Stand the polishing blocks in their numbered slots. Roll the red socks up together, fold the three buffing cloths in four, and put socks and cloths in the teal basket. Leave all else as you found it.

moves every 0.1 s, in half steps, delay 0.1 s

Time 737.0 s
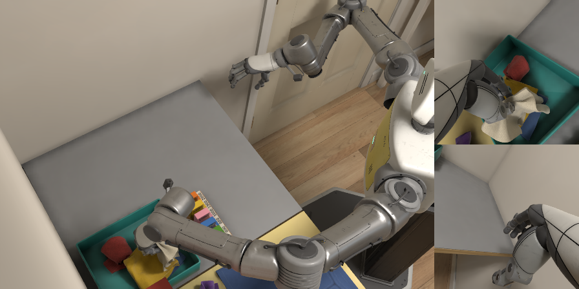C559 R546850521470595498405469494075t511505634i525596636m506597635r489597631e641823593 L479847378526596510590472533001t518454633i525437635m506437635r489441631e561768336

L480520484506500485500t501486494
L479520482506500485500t501486494
L479520482506500487500t501486494
L481520481506500487500t501486494
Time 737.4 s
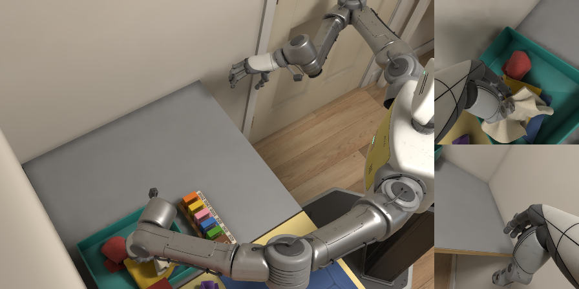C559 R546850521470595498405469494075t511505634i525596636m506597635r489597631e641823593 L474852375537592514586461532001t518454633i525437635m506437635r489441631e556775339

L481520481504500488500t501486494
L481520481504500488500t501486494
L480518484502500489500t501486494
L479516482503500491500t501486494
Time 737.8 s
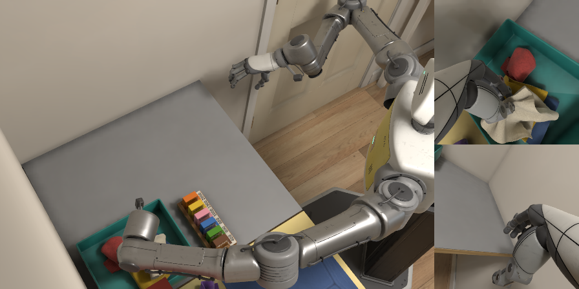C559 R546850521470595498405469494075t511505634i525596636m506597635r489597631e641823593 L470856371545587517582452530001t518454633i525437635m506437634r489441631e551782343

L482514483504500492500t501486494
L487512485502500493500t501486494
L490506491501500496500t501486494
L497502497t501486494
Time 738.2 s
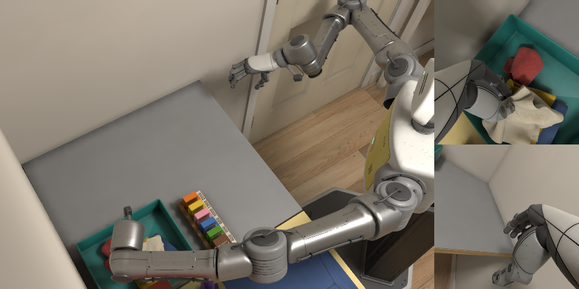C559 R546850521470595498405469494075t511505634i525596636m506597635r489597631e641822593 L466859368551584519579446529001t518454633i525437635m506437634r489441631e547790349

Lt501486494
Lt501486494
L504496499500500500500t501486494
Lt501486494
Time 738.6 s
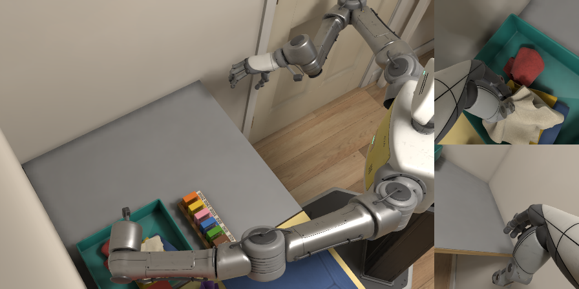C559 R546850521470595498405469494075t511505634i525596636m506597635r489597631e641822593 L466860368551584519579446529001t518454633i525437635m506437634r489441631e546791351

L503498501t501486494
Lt501486494
Lt501486494
Lt501486494
Lt501486494
L504496501t501486494
Lt501486494
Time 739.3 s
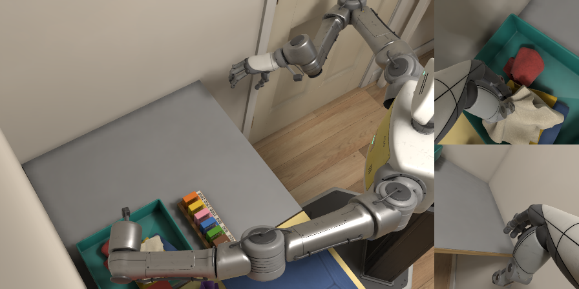C559 R546850521470595498405469494075t511505634i525596636m506597635r489597631e641822593 L466860368551584519579445529001t518454633i525437635m506437634r489441631e546791351

Lt501486494
Lt501486494
Lt501486494
Lt501486494
L504498499500490500500t501486494
L503498497499478503500t501487495
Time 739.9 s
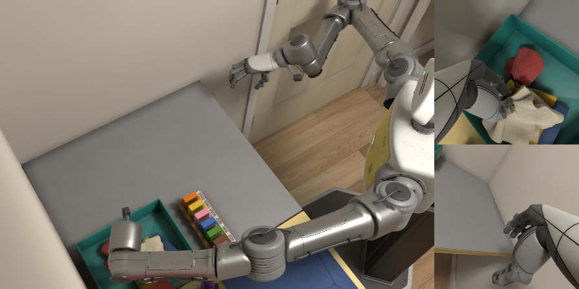C559 R546850521470595498405469494075t511505634i525596636m506597635r489597631e641822593 L466859368551584519579445529001t518454633i525437635m506437634r489441631e546791351

L503498495499470503500t500490496i499508497m500504499
L503498495499470503500t500491497i499507498m500503499
L501498497500478500500t500494497i499506498
L502496499t499500500i499503500m500502500r500498500
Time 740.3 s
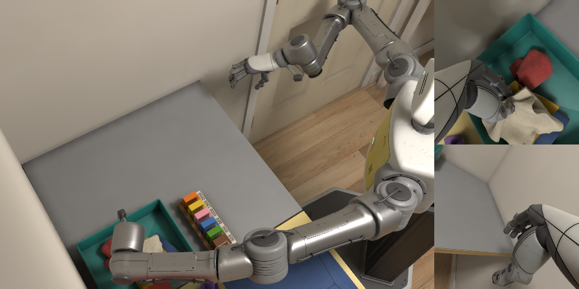C559 R546850521470595498405469494075t511505634i525596636m506597635r489597631e641822593 L466860367545585528572447545001t518454633i525437635m506437635r489441631e547790349

L503494501501498497500t498509501i500497500m500497500r500493500
L504494501503500497500t499507501i500499500m500500501r500495500
L504494501503500497500t498510501i500495500m500496500r500494500
L503496501501500497500t499503500i500499500m500499500r500498500
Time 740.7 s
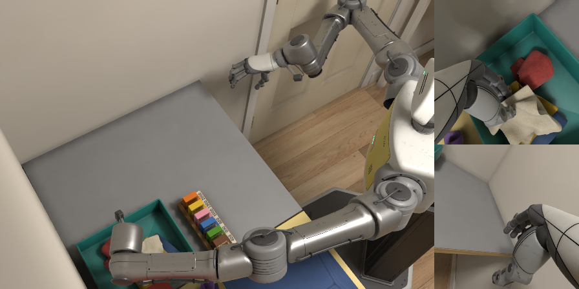C559 R546850521470595498405469494075t511505634i525596636m506597635r489597631e641822593 L466859367546583531570445546010t517462634i525436635m506436635r489436631e546790350

L500496500t499504500i500496500m500496500r500496500
L499496496t500501500i500499500m500499500r500499500
L497496492499500503500t499504500i500496500m500496500r500496500
L497496491t500501500i500499500m500499500r500499500
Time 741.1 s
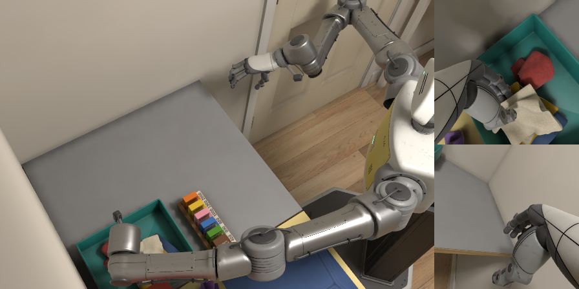C559 R546850521470595498405469494075t511505634i525596636m506597635r489597631e641822593 L465858367547583531569444545017t516466634i525433635m506433635r489432631e546791351

L495496491499500503500t499503500i500496500m500496500r500497500
L496496493499500503500t500501500i500499500m500499500r500499500
L496498495t499503500i500497500m500497500r500497500
L497496492499500503500
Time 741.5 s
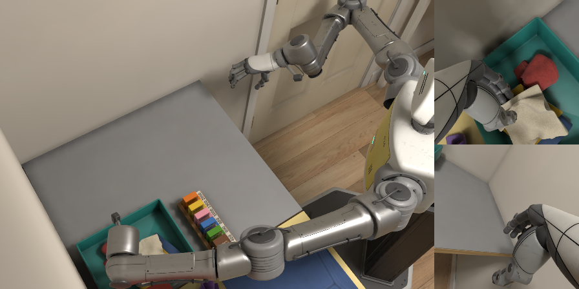C559 R546850521470595498405469494075t511505634i525596636m506597635r489597631e641822593 L463858365545584530570446546023t515469634i525430635m506429635r489429631e545792352

L496496493
L495496491
L493498492
L492496490
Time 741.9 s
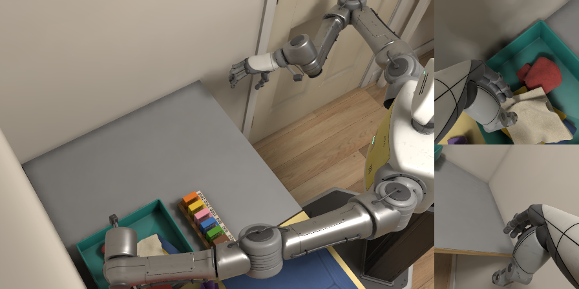C559 R546850521470595498405469494075t511505634i525596636m506597635r489597631e641822593 L462858363545584530571446546027t515471634i525428635m506428635r489427631e544794353

L492496490
L494496489
L497494492497500503500
L503488497494500506500t500501500i500499500m500499500r500499500
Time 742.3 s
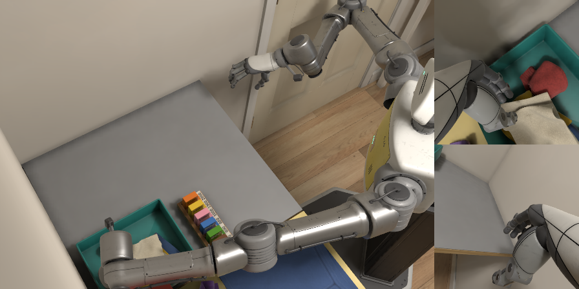C559 R546850521470595498405469494075t511505634i525596636m506597635r489597631e641822593 L459858361545584530571446546027t515471634i525428635m506428635r489427631e542798358

L506484500494500508500
L506484500494500508500
L504486501494500508500t500501500
L504486501494500508500i500499500m500499500r500499500
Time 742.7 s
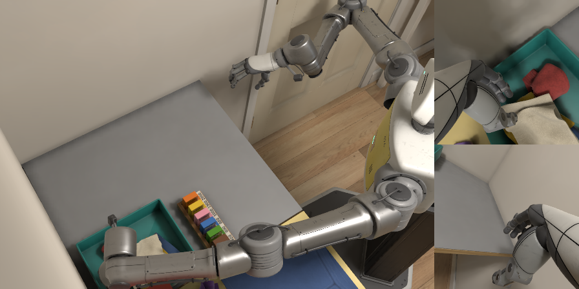C559 R546850521469595498405469494075t511505634i525596636m506597635r489597631e641822593 L459855361540588526573452548029t515472634i525427635m506427635r489426631e544793354

L503486501495500510500
L504484501495500510500
L508480504491500516500e516460480
L510470505483500525500e527436474
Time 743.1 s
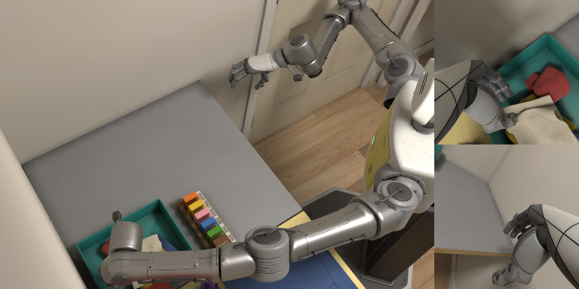C559 R546850521470595498405469494075t511505634i525596636m506597635r489597631e641823593 L459853360534591522576459550030t515472634i525426635m506426635r489425631e547787349

L515464508479500530500
L516462509479500532500
L516454511482500529500
L518438511485500524500
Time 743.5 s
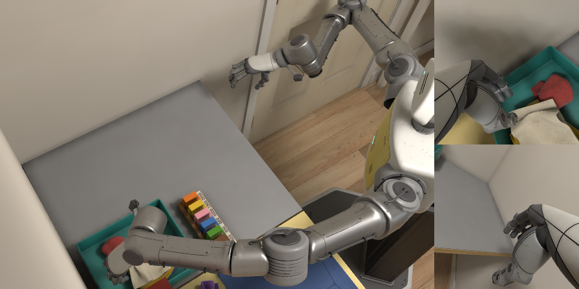C559 R546850521470595498405469494075t511505634i525596636m506597635r489597631e641822593 L460847361513599509583484554030t515472634i525426635m506426635r489425631e554773343

L521424512487500517500
L523414513490500514500
L516434511494500508500
hold
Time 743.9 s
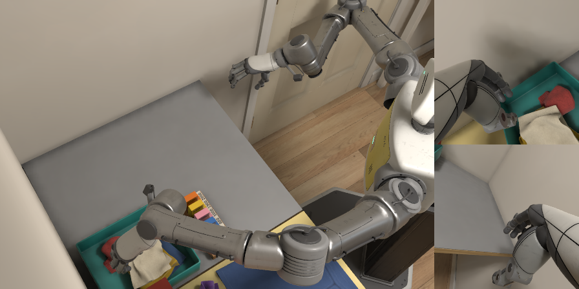C559 R546850521470595498405469494075t511505634i525596636m506597635r489597631e641823593 L464832364500600501584499555030t515472634i525426635m506426635r489425631e561761340

L503494501
hold
hold
hold
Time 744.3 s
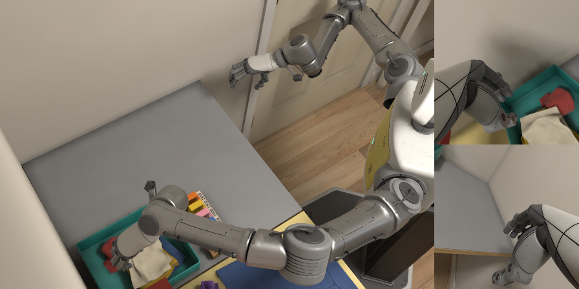C559 R546850521470595498405470494075t511505634i525596636m506597635r489597631e641823593 L464830364500600501584499555030t515472634i525426635m506426635r489425631e563760340

L512496511498500501500t499503500i500497500m500497500r500497500
L520496523497498503500t499507500i500494500m500494500r500494500
L531492536497498505500t498510500i500491500m500491500r500491500
L540490544497498505500t498511500i500490500m500490500r500490500e504492501
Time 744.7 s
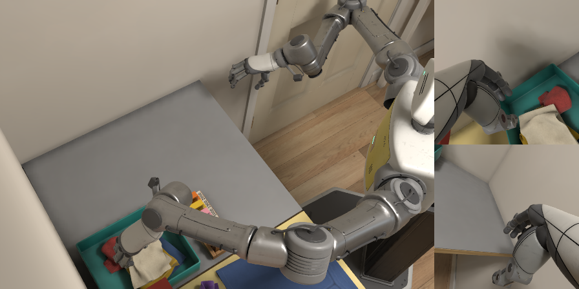C559 R546850521470595498405469494075t511505634i525596636m506597635r489597631e641823593 L466830367499600499583501556039t514477634i525422635m506421635r489421632e563759340

L543490547495498504500t498511500i500489500m500489500r500489500
L544490549495496504500
L542490549496496506500
L542490549
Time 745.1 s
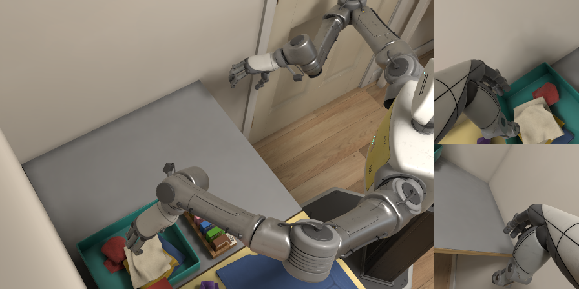C559 R546850521470595498405469494075t511505634i525596636m506597635r489597631e641823593 L475828376495600497582506557063t512489634i525410635m506409635r489409632e565755340

L542492549497498503500
L542494549495496504500
L540498550496494506500t499504500i500496500m500496500r500496500
L539502552494492506500t499507500i500492500m500492500r500492500
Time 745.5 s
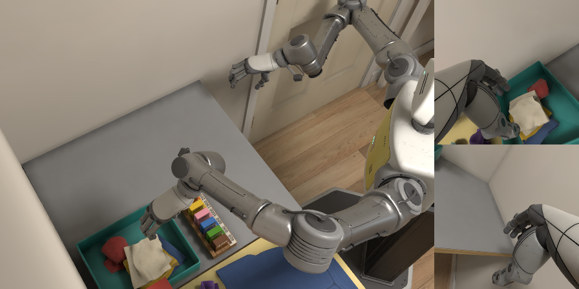C559 R546850521470595498405469494075t511505634i525596636m506597635r489597631e641823593 L483827386491599493580511559064t512489634i525409635m506409635r489408632e565752343

L539504552494492506500t498510500i500490500m500490500r500490500
L537506553492492507500t498511500i500490500m500490500r500490500e480482560
L535510554492490507500t498511500i500491501m500490500r500490500e479484564
L535512554492490507500t498510499i500490500m500489500r500490500e477488569
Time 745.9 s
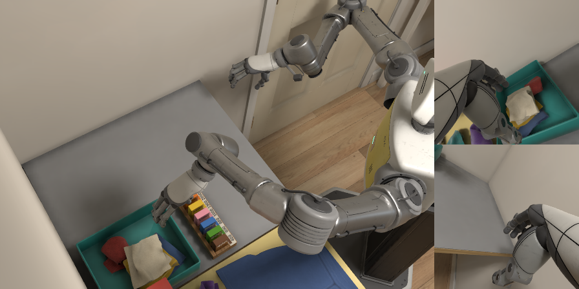C559 R546850521470595498405469494075t511505634i525596636m506597635r489597631e641823593 L490828397486598488576518563090t510502634i525396635m507397635r489396632e563748352

L535512554492490509500r500493500
L537510553492490509500i500497499
L537510553494490506500
L534510550494490506500
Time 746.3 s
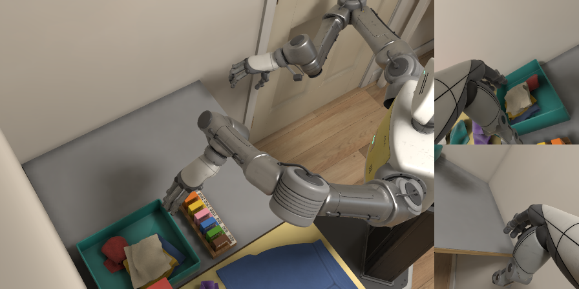C559 R546850521470595498405469494075t511505634i525596636m506597635r489597631e641823593 L497831408481597482569526567104t509510633i525388635m507387635r489387632e559745365

L526508540494492506500
L520506527495494504500
L513502513
L505500503
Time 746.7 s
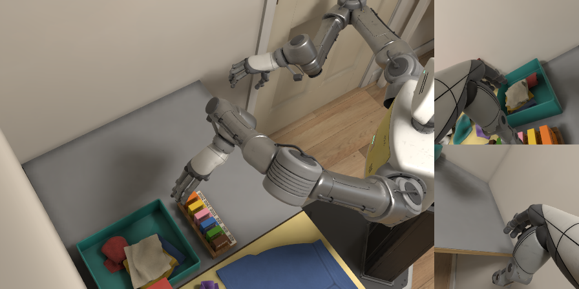C559 R546850521470595498405469494075t511505634i525596636m506597635r489597631e641823593 L501832415479595477565531569104t509510633i525388635m507387635r489387632e556745377

hold
hold
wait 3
L499500496
hold
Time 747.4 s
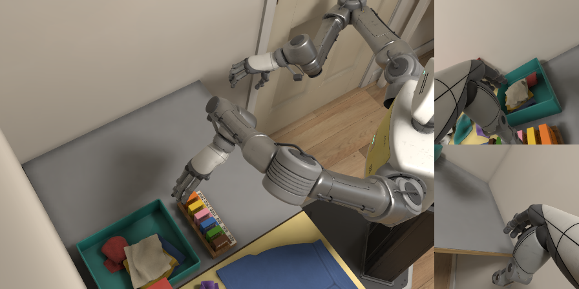C559 R546850521470595498405469494075t511505634i525596636m506597635r489597631e641823593 L502832415479595477565531569104t509510633i525388635m507387635r489387632e556746378

hold
hold
R504496499t500498500i500502500m500502500r500502500 L514498504501502502500
Rt499495500i500505500m500505500r500505500 L526498508501506502500
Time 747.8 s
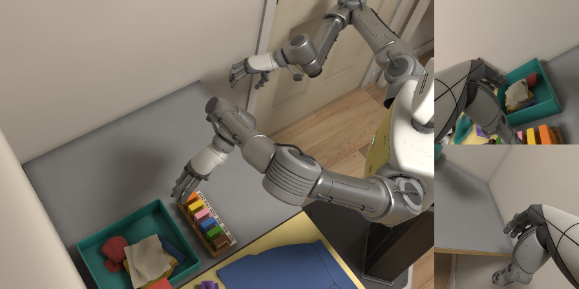C559 R546850521470595498405469494075t511505634i525596636m506597635r489597631e641823593 L501833415479595477565531569104t509510633i525388635m507387635r489387632e556746378

R504496499t499492500i500508500m500508500r500508500 L541498516499510503500
R506494498t498490500i500510500m500510500r500510500 L549498519499512503500
R506494500t498490500i500509500m500511500r500510500 L554500522499514503500
R506494500t499493499i500507499r500507500 L553500520498514501500
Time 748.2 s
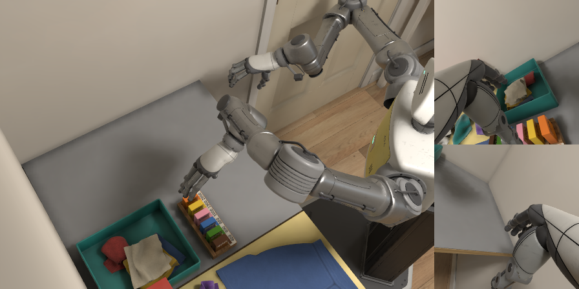C559 R546849521470595498405469494093t510497634i525606636m506605636r489606631e641822593 L508833418476594478568533565104t509510633i525388635m507387635r489387632e557744379

L553498520498512501500
R504494499 L552498523499512503500e508484525
R504494499 L554500522499514503500
R506494500501500502500 L554500522498514501500
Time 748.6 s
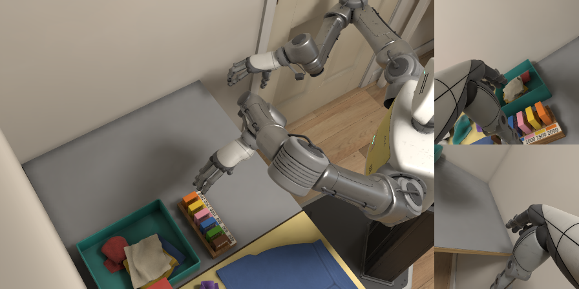C559 R547849521470595498405469494104t509490633i525612635m506612636r488613631e642821593 L519833423472594479574535558104t509510633i525388635m507387635r489387632e559741382

R506494498 L553498520498512501500
R506494498 L551498521498512501500
R504494499 L553500520499514503500
R504496499 L551500521499514503500
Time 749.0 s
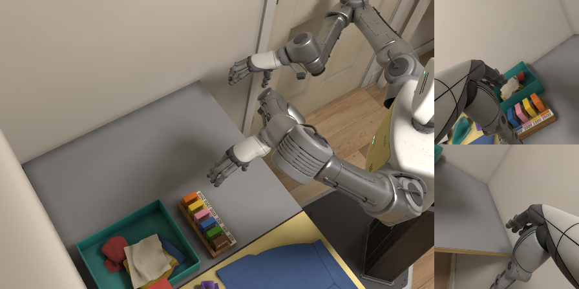C559 R548848521469595498405469494104t509490633i525613635m506612636r488613631e642821593 L529832428469593481578537550104t509510633i525388635m507387635r489387632e561738387

R504496499 L542498518500510500500
R504496499 L529498511500506500500
L516500503
hold
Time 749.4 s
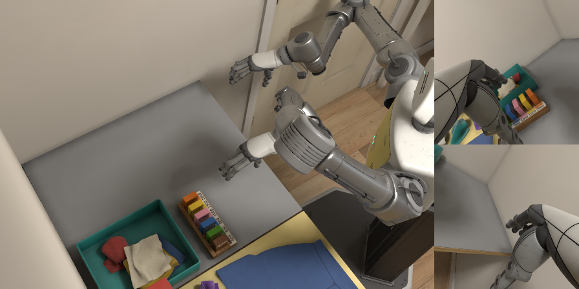C559 R548847522469595498405469494104t509490633i525613635m506612636r488613631e643820594 L537832432466593483581538544104t509510633i525388635m507387635r489387632e562736392

hold
hold
hold
hold
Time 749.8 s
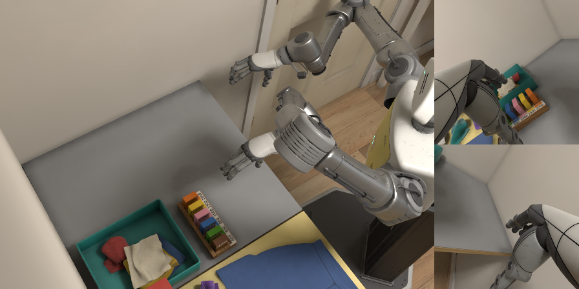C559 R548847522469595498405469494104t509490633i525613635m506612636r488613631e643820594 L538833432466593483582538544104t509510633i525388635m507387635r489387632e562736393

hold
hold
hold
hold
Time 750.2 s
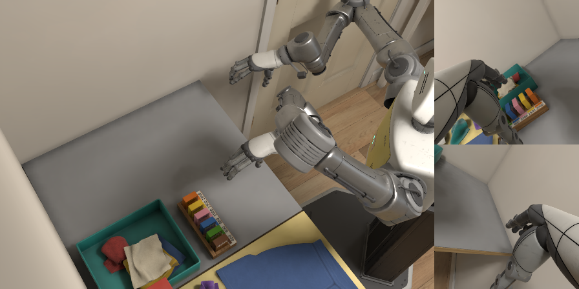C559 R548847522469595498405469494104t509490633i525613635m506612636r488613631e643820594 L538833432466593483582538544104t509510633i525388635m507387635r489387632e562736393

hold
hold
hold
hold
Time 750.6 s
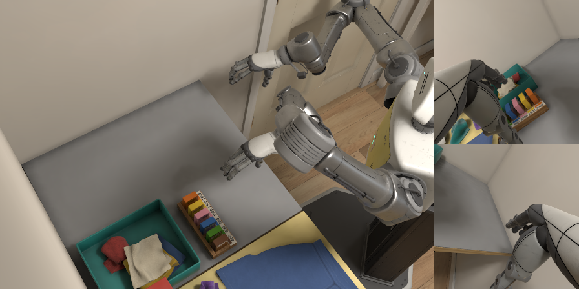C559 R548847522469595498405469494104t509490633i525613635m506612636r488613631e643820594 L538833432466593483582538544104t509510633i525388635m507387635r489387632e562736393

done
